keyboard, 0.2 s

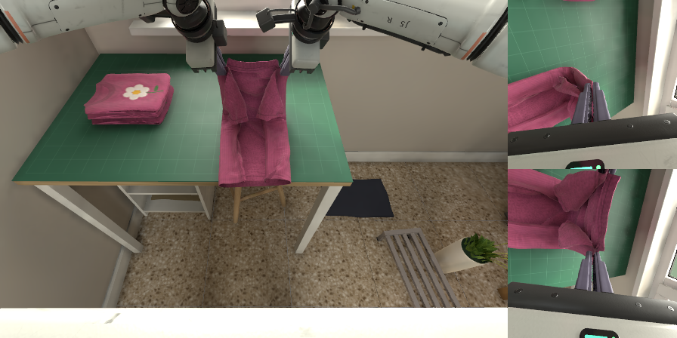R 80 341 545, -11 83 54, 0 -54 84, 4. L -84 340 546, 11 83 54, 0 -54 84, 5. Base. Head 0 55. Camera 1293, 0 82 57, 100 0 0

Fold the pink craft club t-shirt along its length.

R> d1 w10 x3 L> w10 z2 B -10 0 0.0
